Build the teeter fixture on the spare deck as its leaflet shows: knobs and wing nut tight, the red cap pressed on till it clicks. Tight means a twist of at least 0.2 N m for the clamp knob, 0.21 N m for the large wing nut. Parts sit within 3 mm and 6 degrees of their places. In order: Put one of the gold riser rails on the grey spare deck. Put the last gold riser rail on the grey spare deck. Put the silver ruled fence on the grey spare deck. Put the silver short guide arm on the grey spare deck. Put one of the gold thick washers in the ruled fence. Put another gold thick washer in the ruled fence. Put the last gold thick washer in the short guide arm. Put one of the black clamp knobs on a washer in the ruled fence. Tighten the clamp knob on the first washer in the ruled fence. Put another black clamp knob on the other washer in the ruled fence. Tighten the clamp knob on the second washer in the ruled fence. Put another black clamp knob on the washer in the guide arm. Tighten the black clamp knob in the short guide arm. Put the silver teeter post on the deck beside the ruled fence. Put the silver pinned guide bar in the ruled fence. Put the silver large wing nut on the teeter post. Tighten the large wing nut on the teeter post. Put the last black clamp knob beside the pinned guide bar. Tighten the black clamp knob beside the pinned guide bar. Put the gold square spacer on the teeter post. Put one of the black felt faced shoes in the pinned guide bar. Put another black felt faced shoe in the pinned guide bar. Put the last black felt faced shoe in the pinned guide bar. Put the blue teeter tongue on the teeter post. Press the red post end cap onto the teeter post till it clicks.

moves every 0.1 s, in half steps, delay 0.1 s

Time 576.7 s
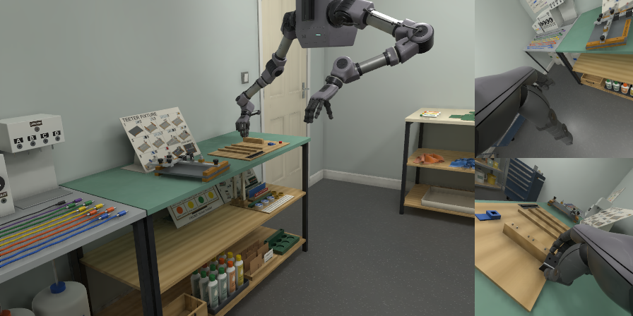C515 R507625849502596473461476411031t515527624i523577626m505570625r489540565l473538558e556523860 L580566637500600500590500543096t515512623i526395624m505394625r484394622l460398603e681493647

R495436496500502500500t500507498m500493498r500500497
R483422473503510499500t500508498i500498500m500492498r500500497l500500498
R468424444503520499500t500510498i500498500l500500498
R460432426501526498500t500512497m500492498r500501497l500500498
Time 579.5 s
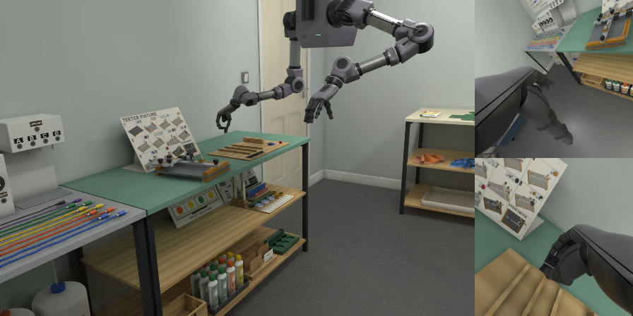C515 R476601798493599489410499544026t515528624i523570625m505568625r488543556l472540551e579545816 L580566637500600500590500543096t515512623i526395624m505394625r484394622l460398603e681493647

B517513500
B526519499
B534525499
B540530499
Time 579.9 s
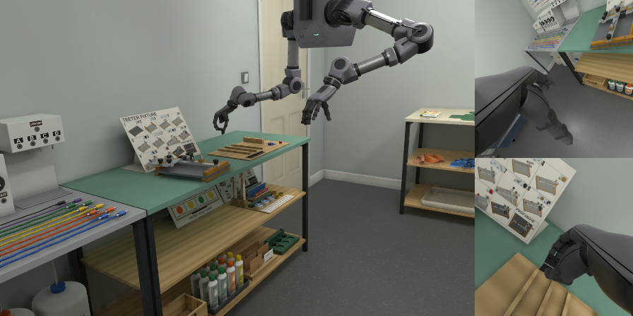C515 R471601789493599489410499544026t515528624i523570625m505568625r488543556l472540551e575545808 L575567628500600500591500542096t515512623i526395624m505394625r484394622l460398603e677493640

B545534499
B549536499
B553539499
B555540499
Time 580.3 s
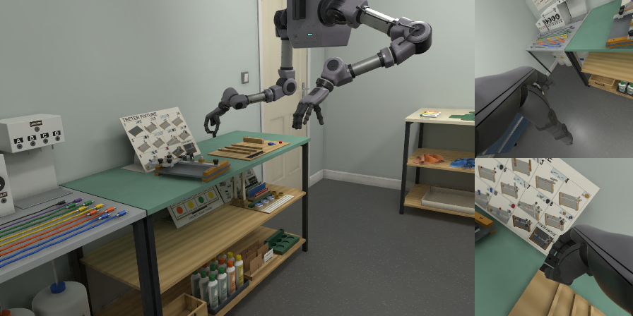C515 R459601768494599489410499544026t515528624i523570625m505568625r488543556l472540551e564545787 L563567606500600500591500542096t515512623i526395624m505394625r484394622l460398603e665493619

B553540498
B552539498
B549536499
B545533499
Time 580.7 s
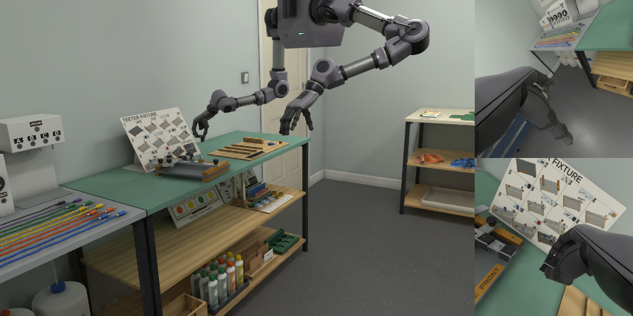C515 R445601743493599489411499545026t515528624i523570625m505568625r488543556l472540551e551545762 L548566581500600500591500542096t515512623i526395624m505394625r484394622l460398603e651493593

B539529499
B532524499
B524518500
B516512500
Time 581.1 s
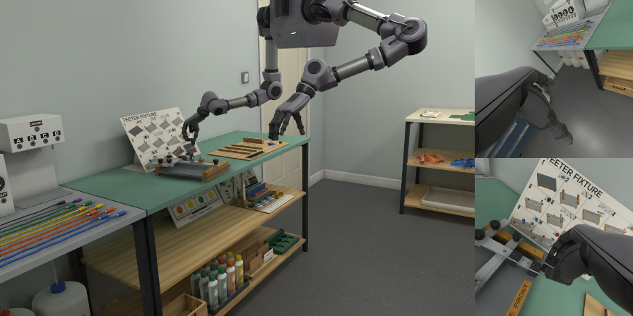C515 R436601726493599489411499545026t515528624i523570625m505568625r488543556l472540551e541545743 L538566563500600500591500542096t515512623i526395624m505394625r484394622l460398603e640493574

B507505500
hold
hold
hold
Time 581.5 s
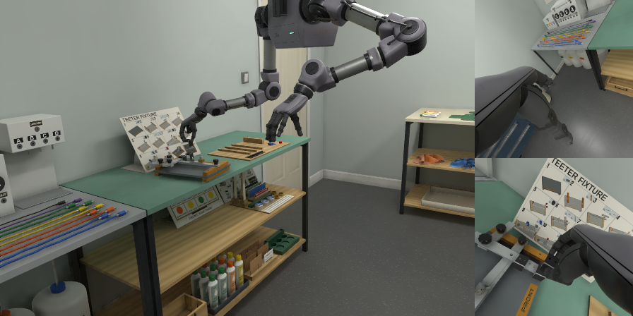C515 R434601723493599489411499545026t515528624i523570625m505568625r488543556l472540551e538545739 L537566560500600500591500542096t515512623i526395624m505394625r484394622l460398603e637493569

hold
R493516486495494502500
R486530472492490503500
R485532469491490505500t499511497i501498500
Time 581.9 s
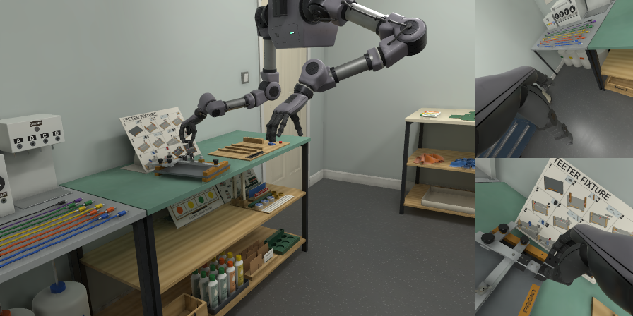C515 R433603721493599487409499542026t515528624i523570625m505568625r488543556l472540551e538545738 L537566560500600500591500542096t515512623i526395624m505394625r484394622l460398603e637493569

R488524477492492503500t499513496i501497499m500490496
R494522489495494502500t500515496i500496499
R496518494t500513496i501497499
Rt500510497i501499500m500491497
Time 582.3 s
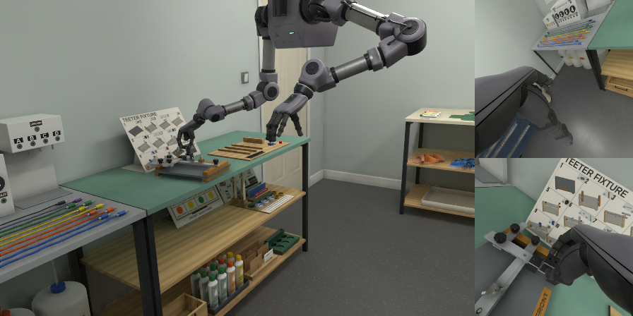C515 R431609716492598482407499538025t514528624i523570625m505568625r488543556l472540551e535546736 L537566560500600500591500542096t515512623i526395624m505394625r484394622l460398603e637493569

Ri501499500
Rt501510498i501499500
Ri501499500
hold
